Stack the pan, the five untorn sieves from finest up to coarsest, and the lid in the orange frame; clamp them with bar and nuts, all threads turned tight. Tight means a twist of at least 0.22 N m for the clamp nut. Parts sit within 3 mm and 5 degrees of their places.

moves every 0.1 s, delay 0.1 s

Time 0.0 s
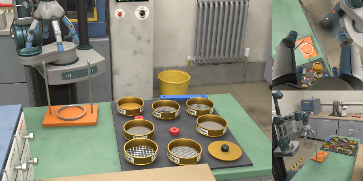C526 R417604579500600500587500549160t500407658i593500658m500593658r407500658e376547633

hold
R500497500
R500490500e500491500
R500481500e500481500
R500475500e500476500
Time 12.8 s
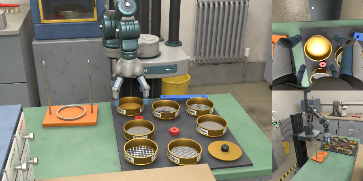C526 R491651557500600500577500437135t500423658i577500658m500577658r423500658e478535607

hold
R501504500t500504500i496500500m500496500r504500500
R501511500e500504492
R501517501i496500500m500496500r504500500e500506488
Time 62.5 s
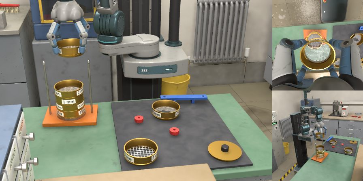C526 R438599550501600500574500433101t500440657i560500658m500560658r440500658e464536618

R493552499
R500549500
R502543500
R502534499
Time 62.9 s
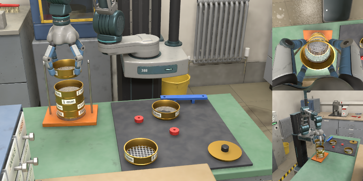C526 R434620550500600500574500433101t500440657i560500658m500560658r440500658e460537615

R501524500
R500512500
R500504500
hold
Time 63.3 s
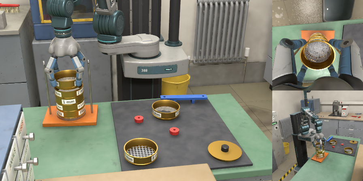C526 R434628550500600500574500433101t500440657i560500658m500560658r440500658e459538612

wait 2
R501500500
R501502500
R501504500
R501505500
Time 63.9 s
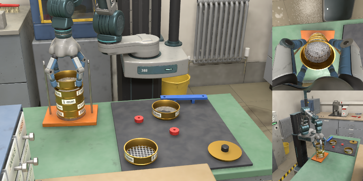C526 R434629550500600500574500433101t500440657i560500658m500560658r440500658e459538612

R500505500
R500505500i475501496m499475496r525501496
R500504500i475501496m499475496r525501496
Ri475501496m499475496r525501496
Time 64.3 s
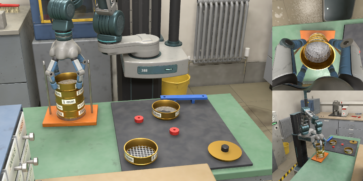C526 R434631549500600500574500433101t500440657i560500658m500560658r440500658e459538612

Ri475501496m499475496r525501496
Ri475501496m499475496r525501496
Ri475501496m499475496r525501496
Rt500512499i481501498m499481498r519501498
Rt500504500i494500500m500494500r506500500
R500499500t500499500i501500500m500501500r499500500
Rt500497500i503500500m500503500r497500500
R500497500t500495500i505500500m500505500r495500500
R500488500t500483500i517500500m500517500r483500500
R500477500t500486500i514500500m500514500r486500500e500499508
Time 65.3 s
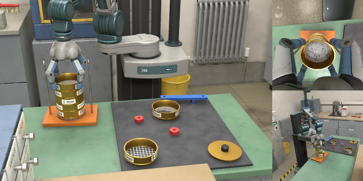C526 R434631550500600500574500433111t500435657i565500658m500565658r435500658e459538612

R500465500
R500455500t500499500
R504448496m500501500r499500500
R510448490
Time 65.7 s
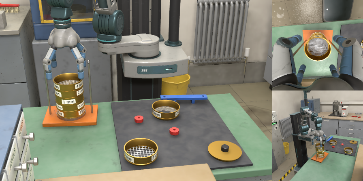C526 R434618550500600499574500433135t500423657i577500658m500577658r423500658e460537615

R521460480
R531477468
R538496461
R540510459
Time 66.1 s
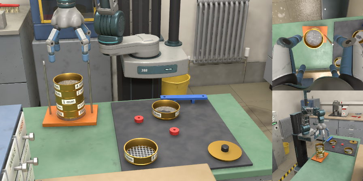C526 R444601540500600500574500433135t500423657i577500658m500578658r423500658e465537608

R540519461
R539523462
R537526463
R536527463
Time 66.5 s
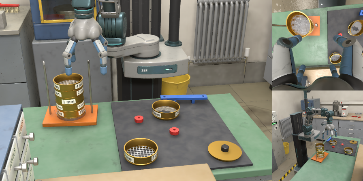C526 R458607526500600500574500433135t500423657i577500658m500578658r423500658e469539597

R536528464
R536529464
R536530464e515520464
R536530464
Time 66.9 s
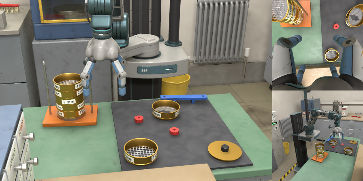C526 R473619510500600501574501433135t500423657i577500658m500578658r423500658e476545582

R536530465
R536529464
R535530465
R532532467
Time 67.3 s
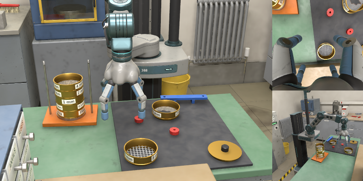C526 R488631495500600501574501433135t500423657i577500658m500578658r423500658e484554566

R526534473
R519534481
R509529490
R502522496
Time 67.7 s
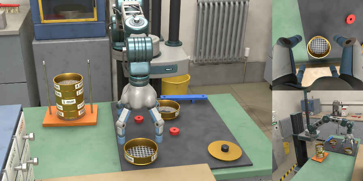C526 R500645484500600501574501433135t500423657i577500658m500578658r423500658e492565554

R499513499
hold
hold
hold
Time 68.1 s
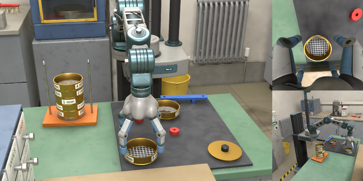C526 R500651483500600500574500433135t500423657i577500658m500578658r423500658e493568552

R500507500t500505500i496500500m500496500r504500500
R500514500
R501519500t500505500i496500500m500496500r504500500
R500519500t500505500i495500500m500496500r504500500
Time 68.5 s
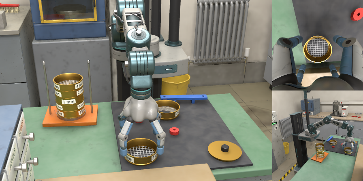C526 R500654483500600500574500433129t500427657i575500658m500575658r425500658e493569552

R500517501t500505500m500496500r504500500
R500513501t500505500i495500500m500496500r504500500
R500507500t500505500i495500500m500495500r504500500
R500503500t500505500i495500500m500495500r504500500
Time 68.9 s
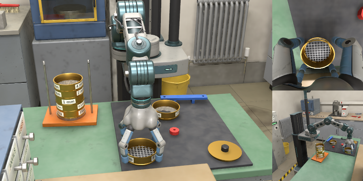C526 R500661483500600500574500433119t500433657i570500658m500571658r429500658e493571551

Rt500505500i495500500m500495500r504500500
Rt500505500i495500500m500495500r504500500
Rt500501500i495500500m500495500r504500500
Rt500499500i495500500m500495500r504500500
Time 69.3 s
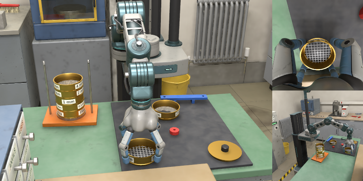C526 R500662483500600500574500433106t500439657i563500658m500564658r434500658e493571551

Ri495500500m500500499r504500500
Ri501500500m500501500r505500500
Ri501500500
Rt500504500i494500500m500493500r505500500
Rt500511499i483500499m500483499r515500499
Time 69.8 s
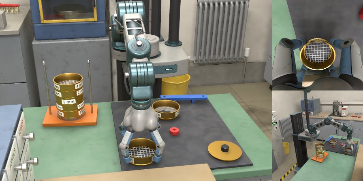C526 R500662483500600500574500433105t500438657i562500658m500563657r439500658e493571551

Rt500517498i474500496m500474497r524500497
Rt500516498i473500496m500474497r525500496
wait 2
R500488500
R499475501
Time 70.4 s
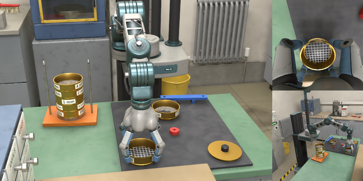C526 R500662483500600500574500433101t500441657i560500658m500561657r440500658e493571551

R497463503e496486510
R493457507e493483513
R484454515
R477455523
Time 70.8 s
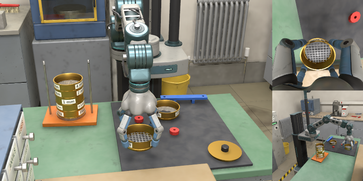C526 R498646485500600499574500433101t500441657i560500658m500561657r440500658e491566554

R471460529
R469464532
R467466533
R467466533
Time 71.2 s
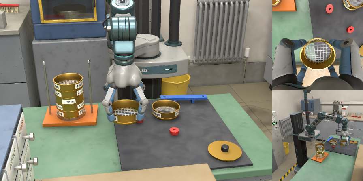C526 R485628499500600499574500433101t500441657i560500658m500561657r440500658e481551571

R467466533
R467466534
R467466533
R467467533
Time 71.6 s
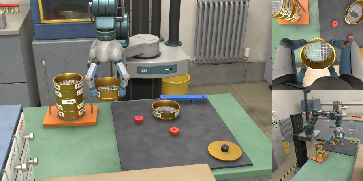C526 R471614513500600499574499433101t500441657i560500658m500561657r440500658e474543585

R467467533
R466468534
R465469535
R464472536e485495529
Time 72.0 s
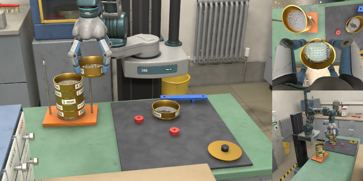C526 R459603525500600499574500433101t500441657i560500658m500561657r440500658e470539595

R462476537
R461482538
R463496537
R466512534
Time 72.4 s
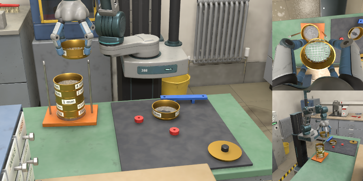C526 R443594540500600499574500433101t500441657i560500658m500561657r440500658e465537608

R474531525
R485544515
R495547506
R499542502
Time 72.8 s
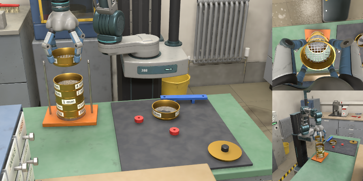C526 R434608550500600500574500433101t500441657i560500658m500561657r440500658e462536616

R500532500
R500523500
R500512500
R500504500
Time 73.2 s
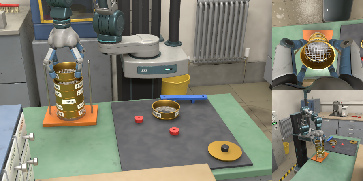C526 R434621550500600500574500433101t500441657i560500658m500561657r440500658e460537615

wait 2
R501500500
R501502500
R501504500
R500505500
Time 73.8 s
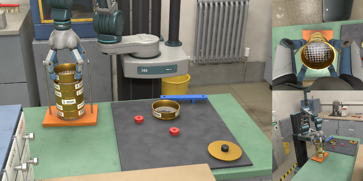C526 R434622550500600500574500433101t500441657i560500658m500561657r440500658e460537614

R500505500
R500505500
R500504500
Rm499475497
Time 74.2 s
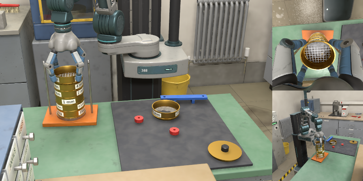C526 R434624550500600500574500433101t500441657i560500658m500561657r440500658e460538614

Rm499475497
Rm499475497
Rm499475497
Rt500511499i480500498m499481498r518500498
Rt500504500i493500500m500494500r506500500
Rt500499500i501500500m500501500r499500500
R500499500t500497500i503500500m500503500r497500500
R500498500t500495500i505500500m500505500r495500500
R500493500t500490500i509500500m500509500r491500500
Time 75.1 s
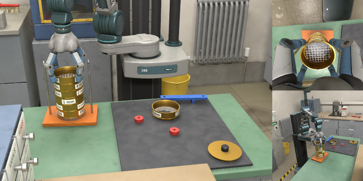C526 R434624550500600500574500433106t500438657i563500658m500564657r437500658e460538614

R500487500t500493500i506500500m500506500r494500500
R501483500t500497500m500502500
R501483500
R500490500
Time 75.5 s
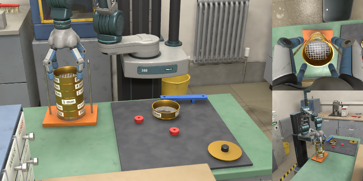C526 R434619550500600500574500433120t500431657i569500658m500570658r431500658e461537615

hold
R500500500
hold
hold
R500488500t500513500i489500500m500488500r511500500
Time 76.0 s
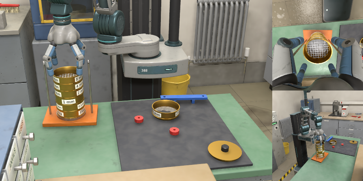C526 R434617550500600500574500433119t500431657i569500658m500569658r431500658e461537615

R502475499
R510465496t500512500i489500500m500489500r511500500
R519464491t500512500i489500500m500488500r511500500
R533471484t500512500i488500500m500488500r512500500e508500493
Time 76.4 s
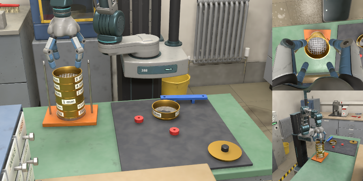C526 R436608549500600500574500433096t500443657i559500658m500558658r441500658e462536616

R544482479t500512500i488500500m500488500r512500500
R552493476t500512500i488500500m500488500r512500500
R554499475t500512500i487500500m500487500r513500500
R553504476t500505500i487500499m500488499r513500499
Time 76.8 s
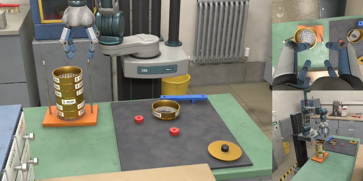C526 R455600540500600500574500433062t500461657i543500658m500542658r457500658e469536610

R552506476t500505500i494500500m500494500r506500500
R552509476t500501500i499500500m500499500r501500500
R552512476t500505499i494500498m500494498r506500498
R551515477t500501500i499500500m500499500r501500500
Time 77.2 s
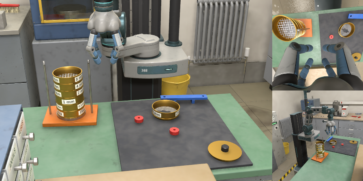C526 R474602531499600500574500433049t500467657i535500658m500535658r465500658e474537603

R551517476t500504499i493500498m500493498r507500498
R550519477t500499501i501500501m500501501r499500501
R549520477i500500501r499500501
R549520478i502500501r498500501
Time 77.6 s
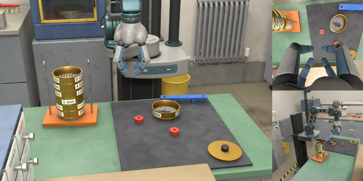C526 R496609521499600500574501433042t500469657i531500657m500530656r469500657e483539592

R549521477t500499500
R549522477e526515470
R549522477e527517471
R549522478
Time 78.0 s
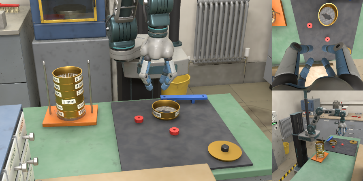C526 R516618512499600500574501433046t500467658i533500658m500532658r468500657e494544579

R549521478
R549521478
R549522477
R549522477
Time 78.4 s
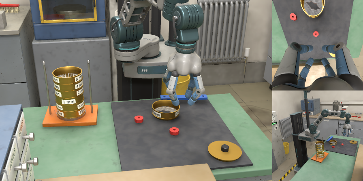C526 R539628501499600501574501433046t500467658i533500658m500533658r468500657e511554564

R549522477
R548523478
R545525479
R537528483
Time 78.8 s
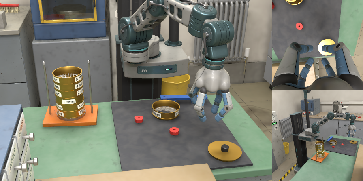C526 R557636493499600501574501433046t500467658i533500658m500533658r468500657e524563556

R527530487
R514527492
R504522497
R500512499
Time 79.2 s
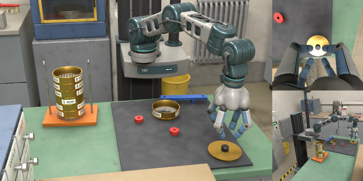C526 R569648488499600501574501433046t500467658i533500658m500533658r468500657e535574550

hold
R500501500
Re497504500
hold
